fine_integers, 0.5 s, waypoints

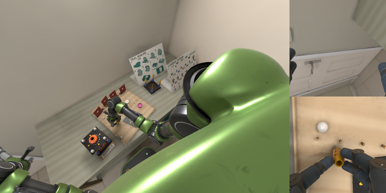R 460 -58 54, 3 -6 -100, 43 -90 6, 11, tips 0 -15 146, 12 12 147, -12 13 147. L 524 427 301, 80 37 -47, -43 -20 -88, 126, tips 0 75 145, 12 -74 147, -12 -74 147. Base. Head -40 57. Camera 87 -43 901, 42 -34 -84, -64 -77 0
46008,-5762,5400,30061,6734,212,1053,0,-1502,14559,1151,1247,14724,-1152,1274,14686,52400,42741,30066,-18008,11560,-6921,12610,0,7519,14543,1151,-7408,14653,-1152,-7408,14653,0,0,0,-6896,9996

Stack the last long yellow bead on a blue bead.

45640,-9626,9444,29121,9339,3123,0,0,-680,14220,1151,520,14435,-1152,674,14446,52393,42748,30067,-18006,11561,-6917,12610,0,7520,14542,1151,-7410,14652,-1152,-7410,14652,-6,-1,1,-6870,9973
